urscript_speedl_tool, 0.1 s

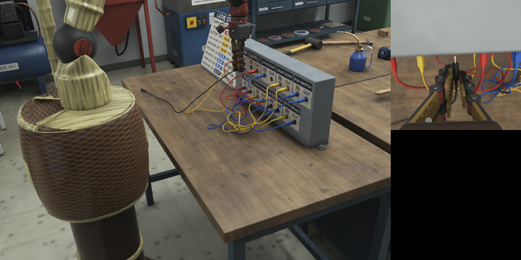R 146 528 1498, 0 100 0, 37 0 -93, 10. Base. Camera 716, -3 47 88, 100 7 0

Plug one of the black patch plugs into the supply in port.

speedl(in_tool([0.041, -0.008, 0.001, 0.00, 0.00, 0.00]), a=5)
rq_move(255)
set_base([0.000, 0.000, 0.00])
